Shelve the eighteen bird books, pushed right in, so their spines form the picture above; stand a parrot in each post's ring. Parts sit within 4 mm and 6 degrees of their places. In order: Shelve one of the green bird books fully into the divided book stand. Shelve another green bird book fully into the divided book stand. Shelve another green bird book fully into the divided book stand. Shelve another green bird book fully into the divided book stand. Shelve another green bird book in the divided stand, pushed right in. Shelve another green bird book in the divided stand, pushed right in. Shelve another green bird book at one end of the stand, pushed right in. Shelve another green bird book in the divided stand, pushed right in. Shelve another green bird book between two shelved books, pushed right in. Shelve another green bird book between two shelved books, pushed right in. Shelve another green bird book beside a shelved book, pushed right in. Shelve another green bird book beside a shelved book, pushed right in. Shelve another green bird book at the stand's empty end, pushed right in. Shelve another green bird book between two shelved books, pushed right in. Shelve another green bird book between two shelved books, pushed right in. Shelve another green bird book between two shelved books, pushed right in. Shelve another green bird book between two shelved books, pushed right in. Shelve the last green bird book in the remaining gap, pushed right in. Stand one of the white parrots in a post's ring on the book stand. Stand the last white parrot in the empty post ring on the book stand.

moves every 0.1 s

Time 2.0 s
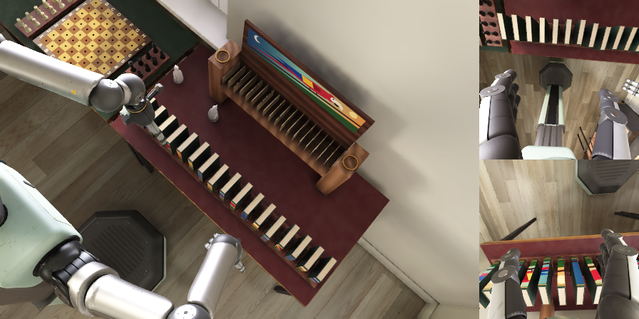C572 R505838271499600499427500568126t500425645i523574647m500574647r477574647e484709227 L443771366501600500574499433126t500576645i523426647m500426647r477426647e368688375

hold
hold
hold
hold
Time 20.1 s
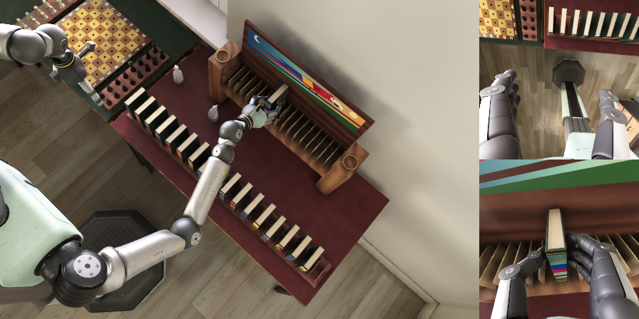C572 R546815407565540565572498430026t500475645i523518647m500518646r477518647e472805287 L396761392500600500574499433126t500576645i523426647m500426647r477426647e319686389

Rt500498500i500502500m500502500
Rt500501500r500501500
R493499492
R483498480t500503500
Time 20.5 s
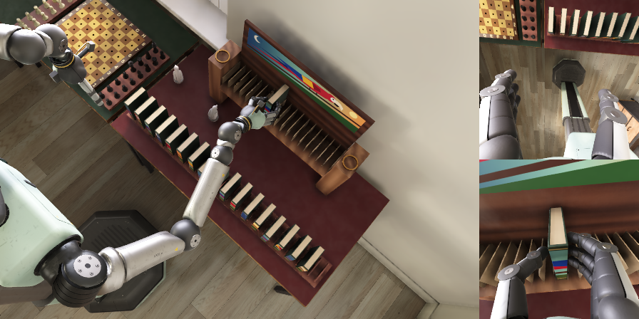C572 R543815405565540565572498430029t500474645i523520647m500520647r477521647e472806285 L396761392501600500574499433126t500576645i523426647m500426647r477426647e319686389

R477499467t500502500e499518467
R479500457t500501500i500501500m500501500r500501500e499518459
R487503450i500504500m500503500r500502500e498517455
R498506447t500499500e497513454
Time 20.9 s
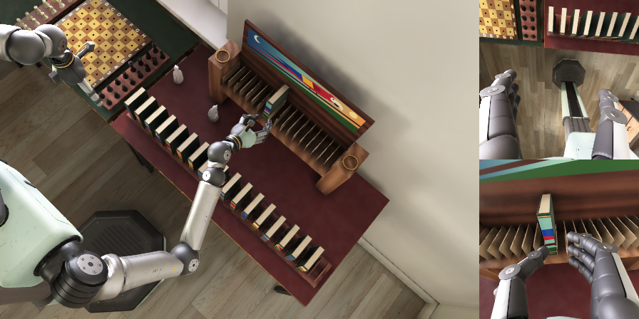C572 R536816386565540565572498430029t500475645i523522647m500522647r477522647e471815267 L395761392501600500574499433126t500576645i523426647m500426647r477426647e319686389

R506508446r500502500e496510454
R508508446500499501500e495507455
R507508447m500501500e495504455
R506507446e494500455
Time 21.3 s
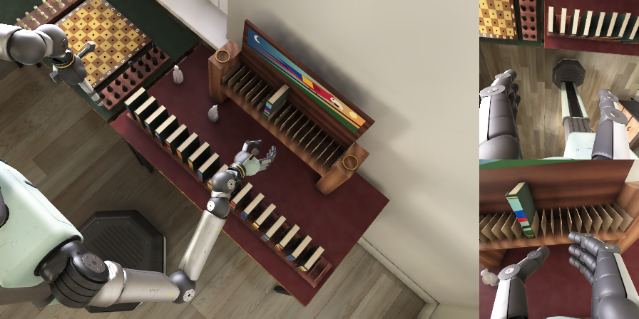C572 R539820362564540566572499431031t500474645i523524647m500524647r477524647e468818246 L396761392500600500574499433126t500576645i523426647m500426647r477426647e320686389

R506507447e493497455
R506507447e493493455
R507508447499499500500
R507508446
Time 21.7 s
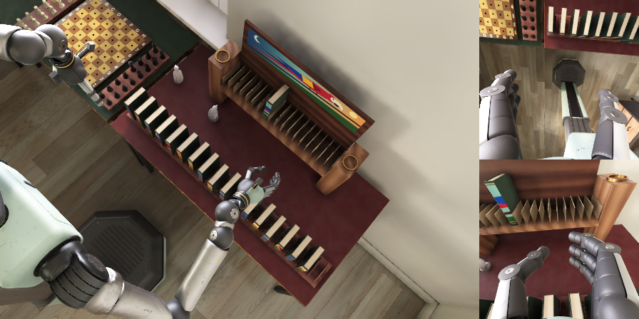C572 R542823339563541566573499431032t500474645i523524647m500524647r477524647e465815225 L396761392501600500574499433126t500576645i523426647m500426647r477426647e320686389

R506507447
R506507447500500501500
R506508448e487483461
R506508447
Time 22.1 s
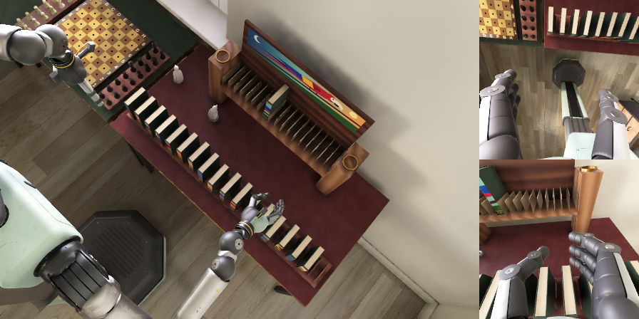C572 R545827315562542566573500432032t500474645i523524647m500524647r477524647e458809206 L396761392500600500574499433126t500576645i523426647m500426647r477426647e320686389

R506507448500499500500
R507508447
R508510449
R511513450e485490482
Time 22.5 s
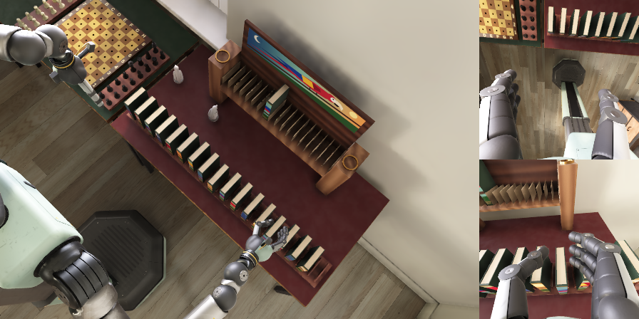C572 R549832292561542567574500432032t500474645i523524647m500524647r477524647e449804194 L396761392500600500574499433126t500576645i523426647m500426647r477426647e320686389

R515517451
R518520454499500500500
R521523457
R524524459500500500500
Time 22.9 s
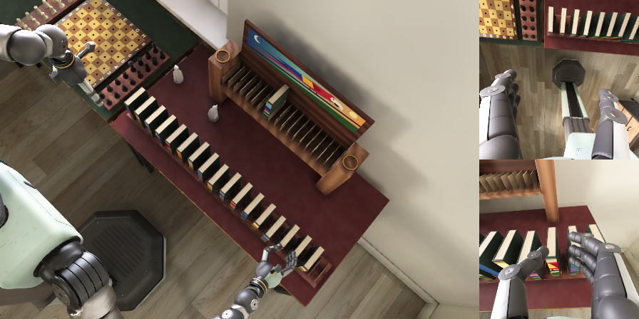C572 R558841272561542567574500433032t500474645i523524647m500524647r477524647e446801189 L396761392500600500574500433126t500576645i523426647m500426647r477426647e320686389

R524526462
R524527463e515494504
R523525467
R521522475
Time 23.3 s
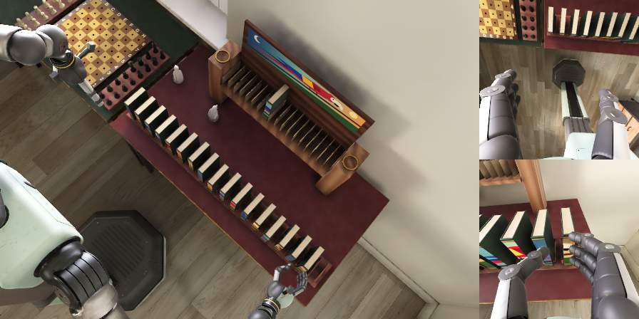C572 R568853257561542567574500433032t500474645i523524647m500524647r477524647e452799191 L396761392500600500574500433126t500576645i523426647m500426647r477426647e320686389

R516516486
R509507497
R503501502
hold
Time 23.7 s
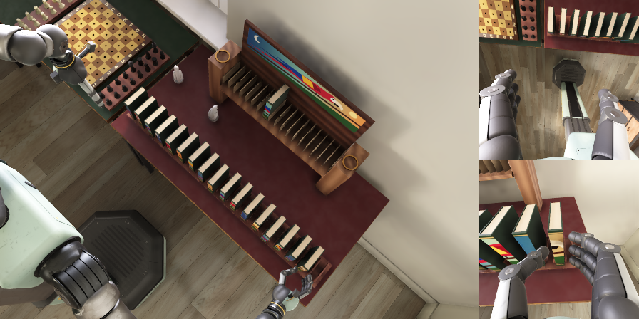C572 R573857255561542567574500433032t500474645i523524647m500524647r477524647e457800195 L396761392500600500574500433126t500576645i523426647m500426647r477426647e320686389

hold
hold
hold
R505501507
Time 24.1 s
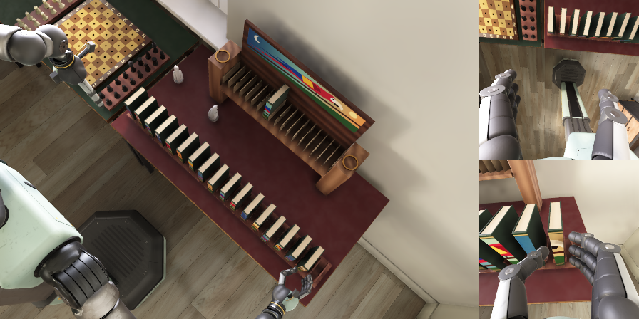C572 R573857255561542567574500432032t500474645i523524647m500524647r477524647e457800195 L396761392500600500574500433126t500576645i523426647m500426647r477426647e320686389

R511503514
R514502518
R513502516
R508500510
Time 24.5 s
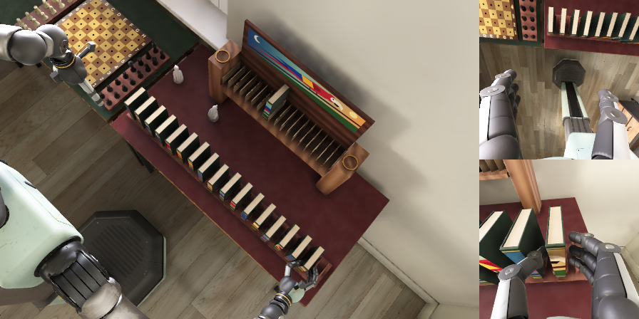C572 R579859262561542567574500433032t500474645i523524647m500524647r477524647e463801202 L396761392500600500574500433126t500576645i523426647m500426647r477426647e320686389

hold
hold
hold
Rt500501500i500498500m500498500r500498500
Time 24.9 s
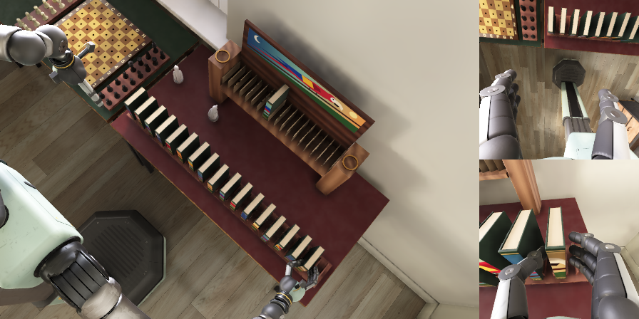C572 R579859262561542567574500432032t500474645i523524647m500524647r477524647e464801202 L396761392501600500574500433126t500576645i523426647m500426647r477426647e320686389

Rt500505500i500495500m500495500r500495500
Ri500495500
Rt500502500i500495500m500495500r500495500
Rt500498500i500494500m500495500r500495500
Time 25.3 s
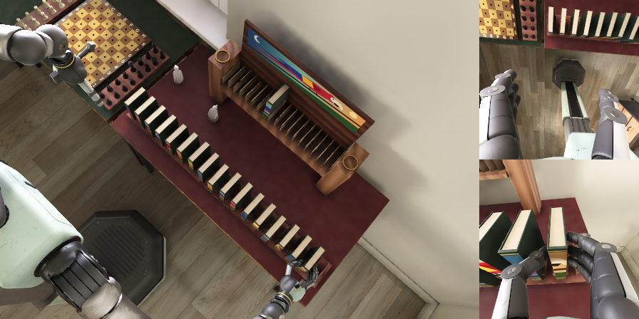C572 R579859263561542567574500433024t500477645i523519647m500519647r477519647e464801202 L396761392500600500574500433126t500576645i523426647m500426647r477426647e320686389

Ri500494500m500495500r500495500
Ri500494500m500495500r500495500
Ri500499500m500494500r500499500
Rt500502499i500498499m500499499r500499499
Rt500512497i500494498m500496498r500495498
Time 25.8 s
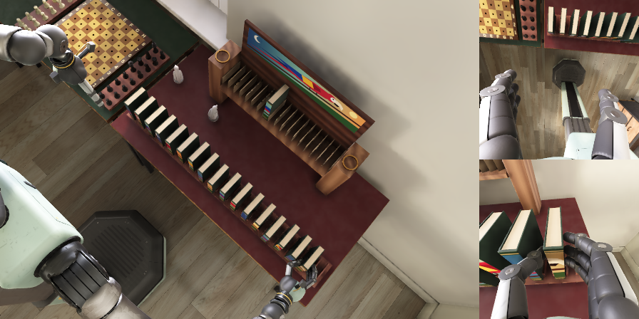C572 R579859262561542567574500432023t500474645i523515647m500515647r477515646e464801202 L396761392500600500574500433126t500576645i523426647m500426647r477426647e320686389

Rt500521492i500489496m500492496r500490496
Rt500526489i500486494m500487495r500487495
R499495500
R499482501r500486495
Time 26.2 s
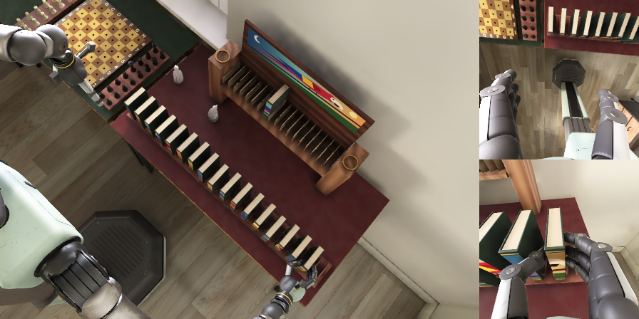C572 R579858262561543567574500432019t500477644i523514647m500514646r477514646e464801202 L396761392500600500574500433126t500576645i523426647m500426647r477426647e320686389

R501467503t500524490
R509461511r500487495
R517465522500501499500e518489510
R525476532500502499500e525493523
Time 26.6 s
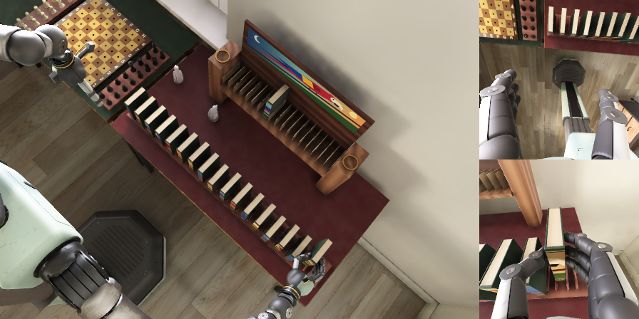C572 R585844269562542566573499432019t500477644i523514647m500514646r477514646e467797202 L396761392501600500574500433126t500576645i523426647m500426647r477426647e320686389

R529484539500502499500e528499534
R521486544500502499500e522503533
R508483547500502498500e513505525
R491480545
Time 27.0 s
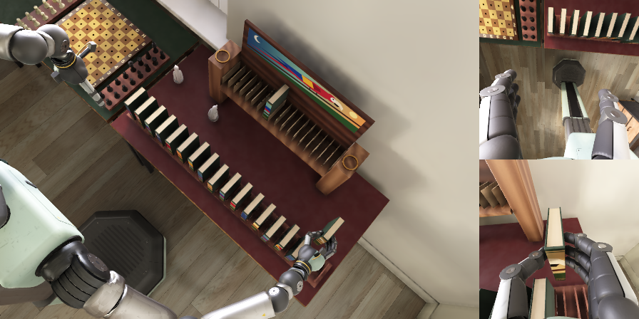C572 R593838289564542564571498430019t500477644i523514647m500514646r477514646e476797214 L396761392500600500574500433126t500576645i523426647m500426647r477426647e320686389

R478477543
R471476541
R470478541
R471479541e498507506
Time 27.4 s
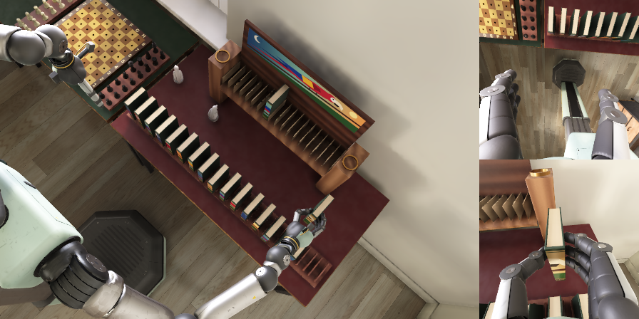C572 R583830305565542564571498430019t500477644i523514647m500514646r477514646e474801216 L396761392501600500574500433126t500576645i523426647m500426647r477426647e319686389

R471479540e500505508
R470478540e501507512
R470477540e502508515
R470478540501499500500e503508519
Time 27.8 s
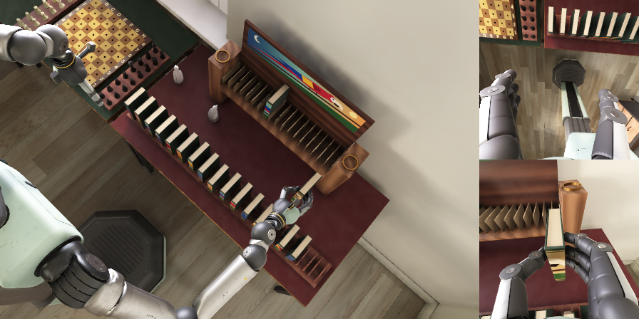C572 R571822323565542564571498430019t500477644i523514647m500514646r477514646e474804220 L396761392500600500574500433126t500576645i523426647m500426647r477426647e320686389

R471478540e504507521
R473481537e504506522
R479484532e504505523
R492489526e506503524
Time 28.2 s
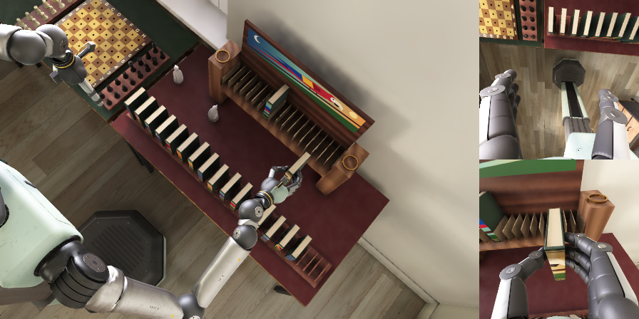C572 R560813341564542564571498430019t500477644i523514647m500514646r477514646e476806229 L396761392500600500574500433126t500576645i523426647m500426647r477426647e320685389

R503493523e507501525
R509496517
R509498512
R506498507
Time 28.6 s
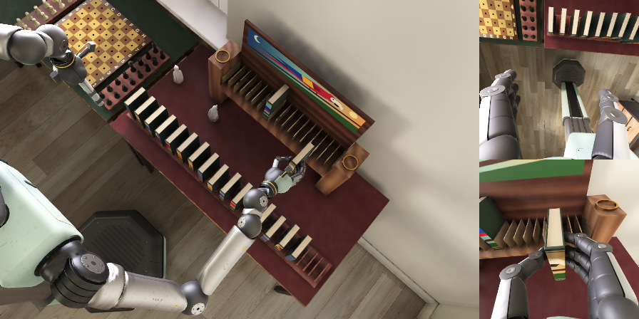C572 R565813348564542564572498430019t500477644i523514647m500514646r477514646e478806238 L396761392500600500574500433126t500576645i523426647m500426647r477426647e320686389

R502497504
R500497501
hold
hold
hold
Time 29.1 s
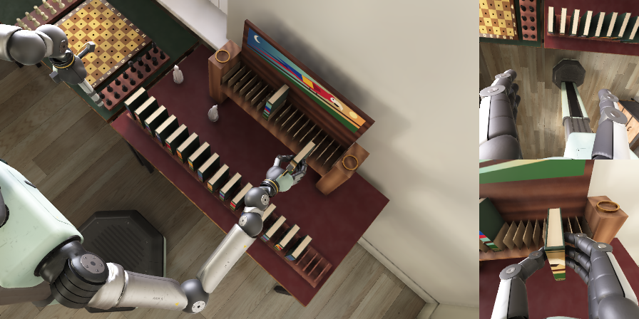C572 R565812349564541565572498430019t500477644i523514647m500514646r477514646e479806240 L396761392500600500574500433126t500576645i523426647m500426647r477426647e320686389

R501499501501499499500
R503499502502498499500
R505498505
R506498507
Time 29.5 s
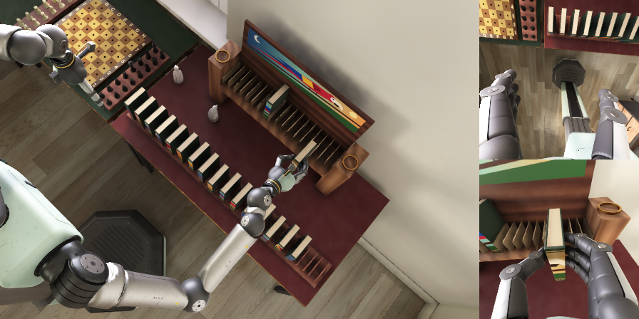C572 R567813350563540566573499431019t500477644i523514647m500514646r477514646e479806241 L396761392500600500574500433126t500576645i523426647m500426647r477426647e320686389

R503498506
hold
hold
hold
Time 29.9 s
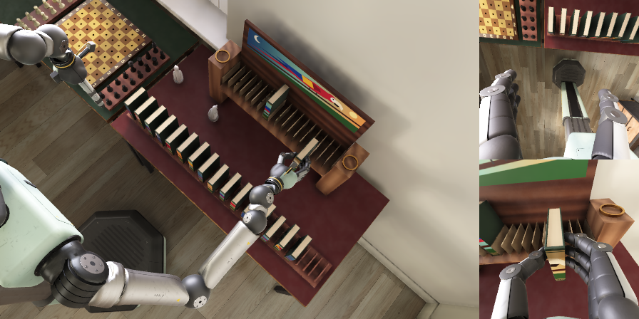C572 R568813352563540566573499431019t500477644i523514647m500514646r477514646e480806243 L396761392500600500574500433126t500576645i523426647m500426647r477426647e320686389

hold
hold
R507498510
R516498520
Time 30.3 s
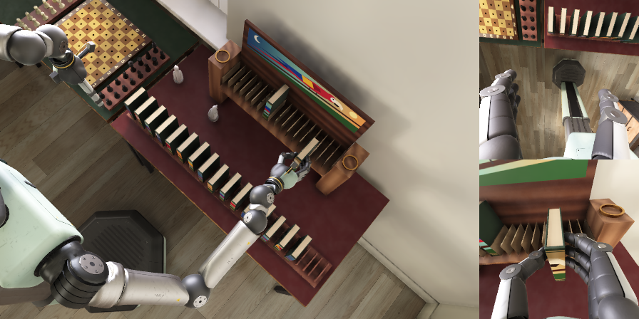C572 R570813353563540566573499431019t500477644i523514647m500514646r477514646e480806245 L396761392500600500574500433126t500576645i523426647m500426647r477426647e320686389

R520498525
R520499524
R520497523e510484532
R518497521
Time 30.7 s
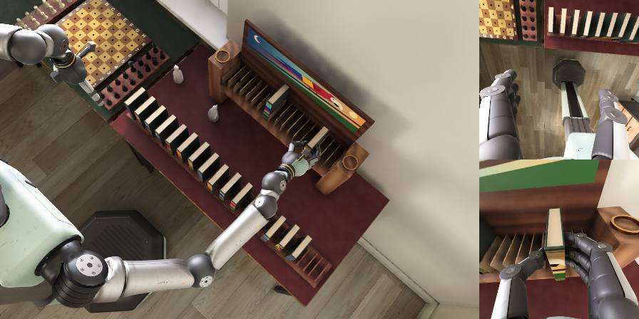C572 R580813365563540566573499432019t500477644i523514647m500514646r477514646e484800259 L396761392500600500574500433126t500576645i523426647m500426647r477426647e320686389

R513499516
R508501510
R503503505
R500503502
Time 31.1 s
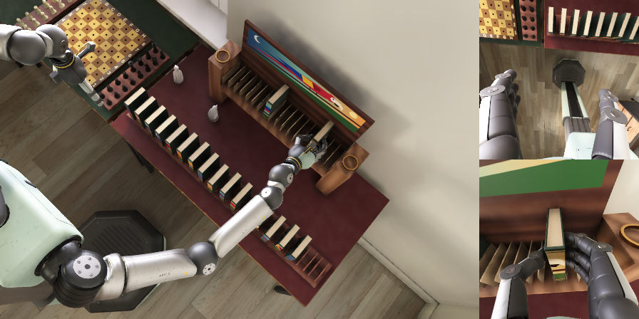C572 R585814370563540566573499431019t500477644i523514647m500514646r477514646e486797267 L396761392500600500574500433126t500576645i523426647m500426647r477426647e319686389

R499503501
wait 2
Rt500518494i500489496m500490496r500490496
Rt500506498i500496499m500496499r500496499
Rt500499500i500501500m500501500r500501500
hold
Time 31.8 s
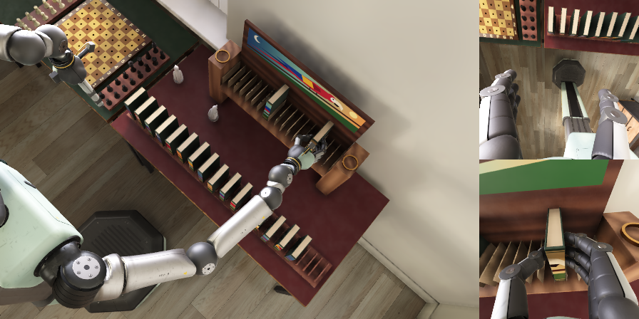C572 R585815370563540566573499431021t500476644i523515647m500515647r477515646e485797267 L396761392500600500574500433126t500576645i523426647m500426647r477426647e320686389

Ri500501500m500501500r500501500
Rt500499500i500501500m500501500r500501500
Rt500497500i500503500m500503500r500503500
Rt500496500i500504500m500504500r500504500
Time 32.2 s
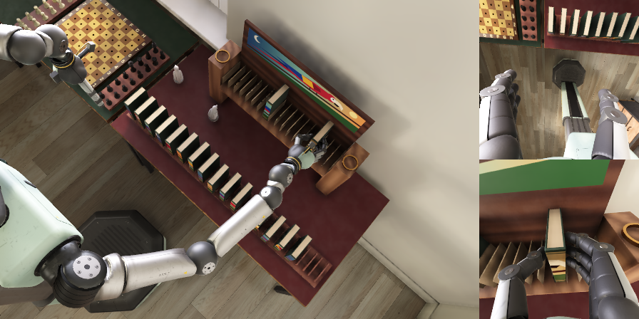C572 R585815370563540566573499431024t500475644i523517647m500517647r477517646e485797267 L396761392500600500574500433126t500576645i523426647m500426647r477426647e320686389

Rt500497500i500503500m500503500r500502500
Rt500499500i500504500m500505500r500505500
R497499497i500505499
R488498486t500501500r500504500
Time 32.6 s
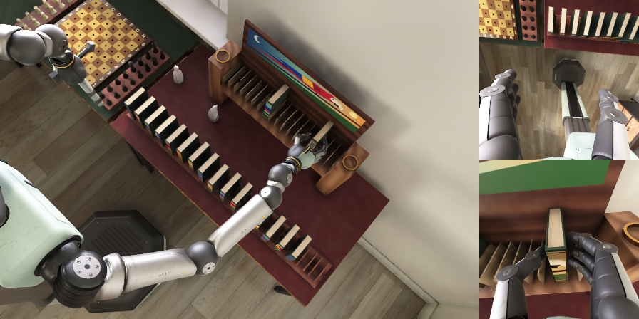C572 R585815370563540566573499431032t500472644i523522647m500522647r477522646e485797267 L396761392500600500574500433126t500576645i523426647m500426647r477426647e319686389

R477498473t500502500i500502500m500502500
R472499462500500500500t500503500e492517455
R472501455e491513449
R478505450
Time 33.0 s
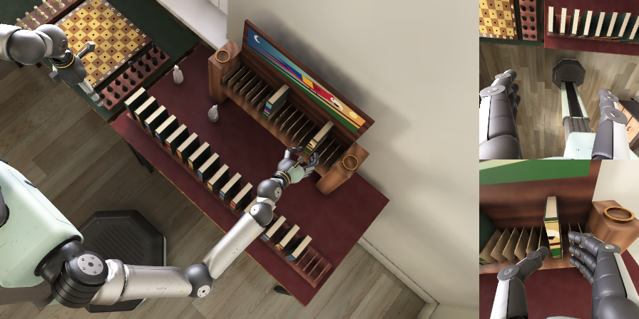C572 R574815355563540566573499431032t500474644i523524647m500524647r477524646e482804248 L396761392500600500574499433126t500576645i523426647m500426647r477426647e319686389

R482510448
R485511448500499501500
R486512448e486496450
R485511448e484492450
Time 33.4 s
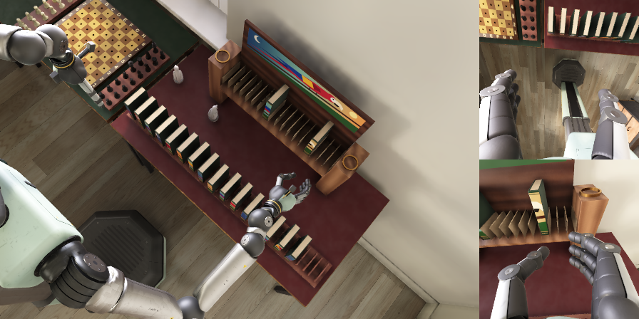C572 R568820335563541567573499432031t500475644i523524647m500524647r477524646e475806224 L396761392500600500574499433126t500576645i523426647m500426647r477426647e320686389

R484510448
R484510448499499500500
R485511448
R485511449
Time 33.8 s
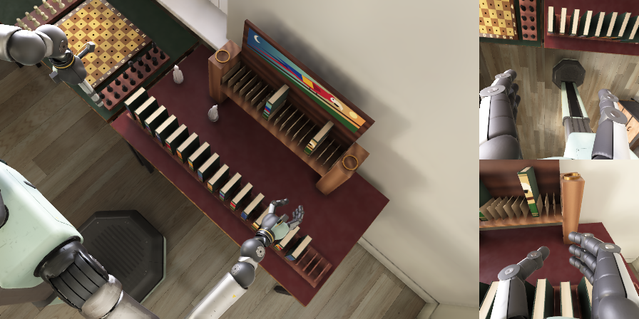C572 R560825309562541567574499432031t500475644i523524647m500524647r477524646e465802204 L396761392500600500574499433126t500576645i523426647m500426647r477426647e320686389

R485513448500500501500e470494466
R487515449e471495471
R490518450
R495524452
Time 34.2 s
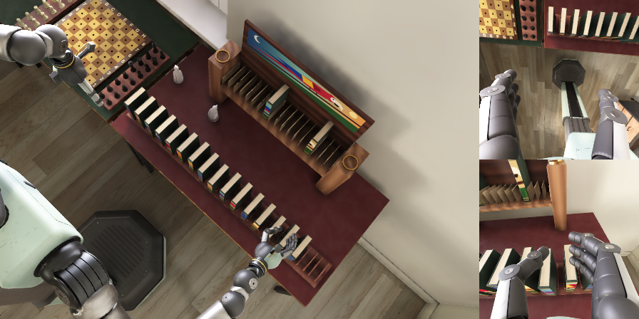C572 R555832286561542567574500432031t500475644i523524647m500524647r477524646e451800191 L396761392500600500574499433126t500576645i523426647m500426647r477426647e320686389

R500530457
R505537461
R510539466e499501501
R512537474e506501505
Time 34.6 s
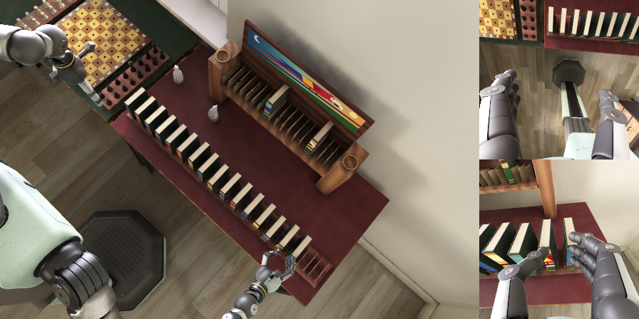C572 R557848269561542567574500432031t500475644i523524647m500524647r477524646e445801189 L396761392500600500574500433126t500576645i523426647m500426647r477426647e320686389

R511530484499500500500e509504509
R507518493
R503505500
R500499502 L497499500
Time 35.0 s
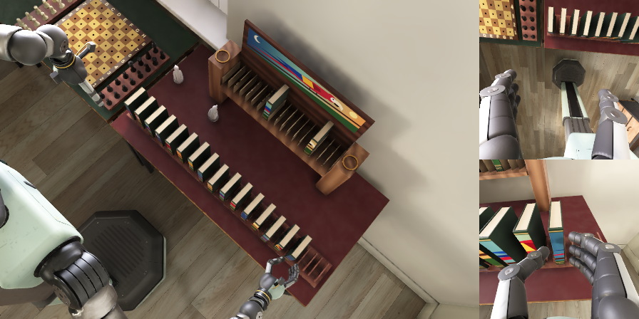C572 R561857265561542567574500433031t500475644i523524647m500524647r477524646e448803192 L396761392500600500574500433126t500576645i523426647m500426647r477426647e320686389

hold
hold
hold
R506501507
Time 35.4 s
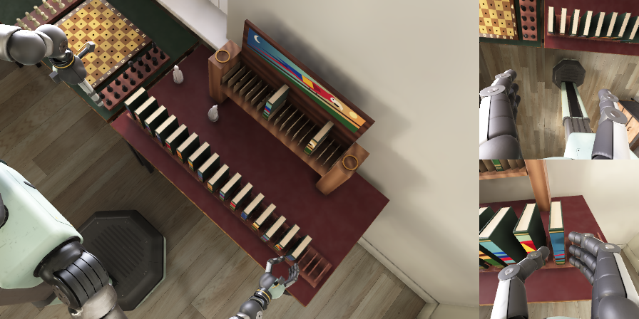C572 R561857265561542567574500432031t500475644i523524647m500524647r477524646e448803192 L396761392500600500574500433126t500576645i523426647m500426647r477426647e320686389

R512503514
R515502518
R514501517500500500500
R508499510
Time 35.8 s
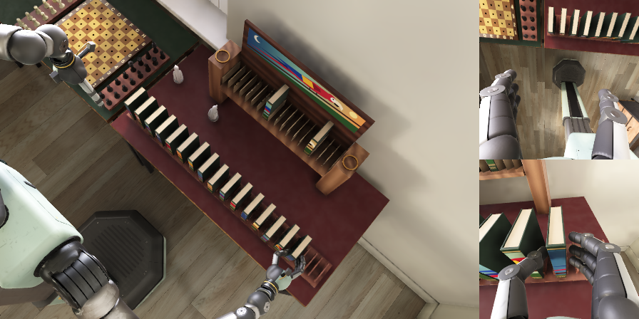C572 R568859273561542567574500432031t500475644i523524647m500524647r477524646e455805198 L396761392500600500574500433126t500576645i523426647m500426647r477426647e320686389

hold
hold
hold
Ri500498500m500498500r500499500
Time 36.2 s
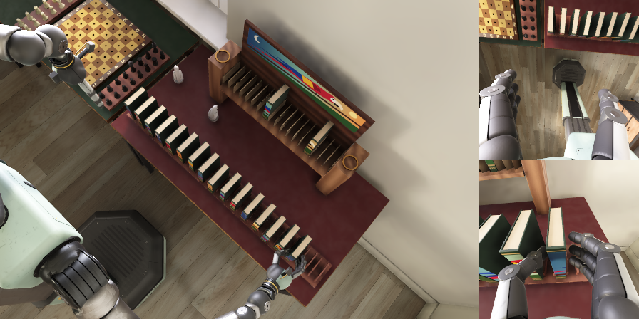C572 R568858272561542567574500432031t500475644i523524647m500524647r477524646e455805199 L396761392500600500574500433126t500576645i523426647m500426647r477426647e320686389

Rt500504501i500495500m500495500r500495500
Ri500495500m500495500
Rt500504500i500495500m500495500r500495500
Rt500499500i500495500m500495500r500495500
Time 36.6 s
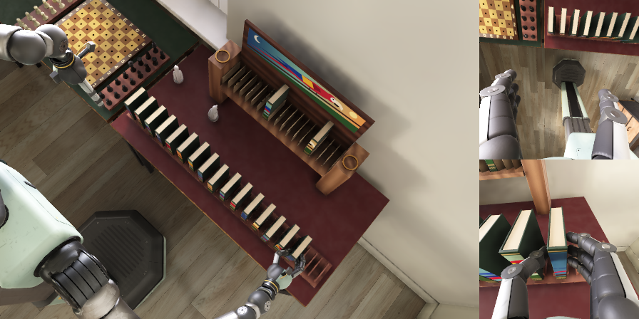C572 R568859273561542567574500432023t500477645i523519647m500519647r477519646e455805199 L396761392500600500574500433126t500576645i523426647m500426647r477426647e320686389

Ri500494500m500495500r500495500
Ri500500499m500494500r500495500
Rt500507498i500498499m500498499r500499499
Rt500518494i500494497m500495497r500496498
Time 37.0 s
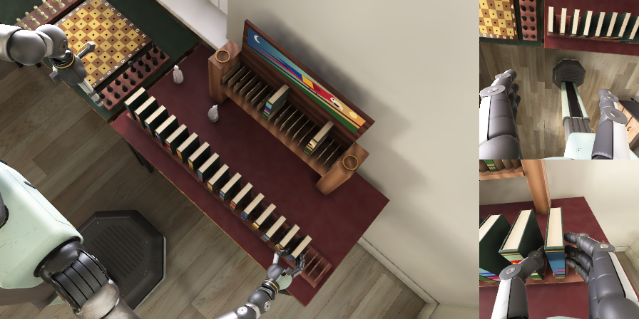C572 R568859273561542567574500432022t500476645i523516646m500516647r477516646e455805199 L396761392500600500574500433126t500576645i523426647m500426647r477426647e320686389

Rt500526489i500488496m500490495r500491496
R499495500t500526489i500486495m500488495r500488496
R499481501m500487495r500487495
R500465502t500524490
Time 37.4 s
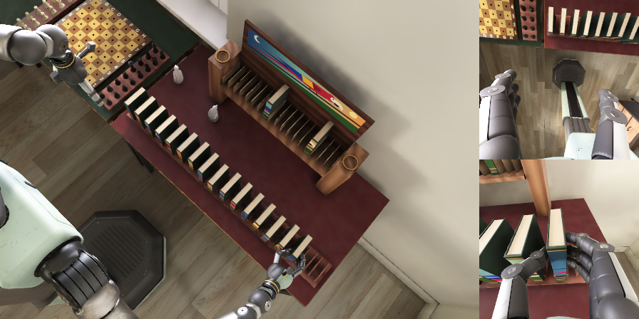C572 R568854273561543567574500432019t500479644i523516646m500516646r477516646e455804198 L396761392500600500574500433126t500576645i523426647m500426647r477426647e320686389

R502451503t500523490e505483488
R503445506e508481490
R506443510501501499500e511482494
R506446513500502498500e512485498
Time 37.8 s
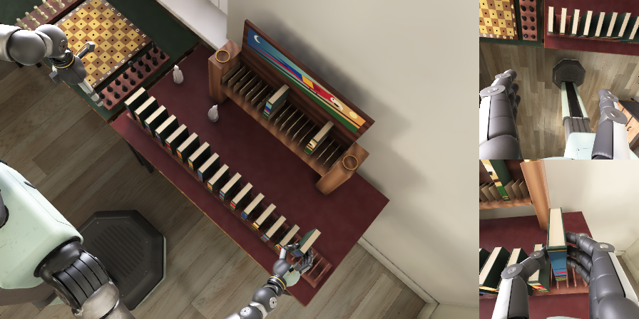C572 R571832276562542566573500431019t500479644i523516647m500516646r477516646e458796194 L396761392500600500574500433126t500576645i523426647m500426647r477426647e320686389

R501451521e512489501
R493457529501501498500e511492504
R482469537e507498505
R473483542e506503507
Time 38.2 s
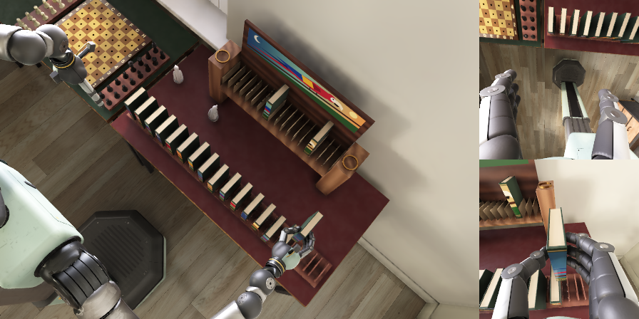C572 R567816290564541565572498430019t500479644i523516647m500516646r477516646e462793195 L396761392500600500574500433126t500576645i523426647m500426647r477426647e320686389

R469492545
R467495546
R468497545
R468497544e509507517
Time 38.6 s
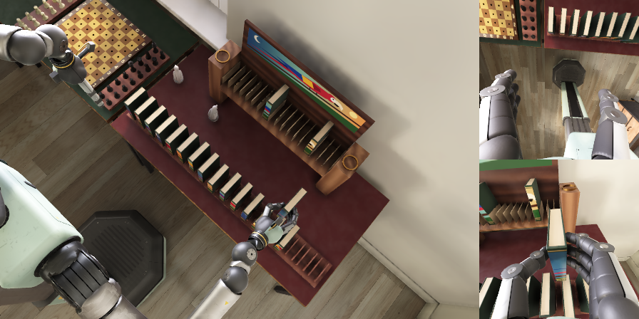C572 R554815310564541565572498430019t500479644i523516647m500516646r477516646e464797200 L396761392500600500574500433126t500576645i523426647m500426647r477426647e320686389

R467497545
R468497544
R468497544i500485494
R467497545e507519533
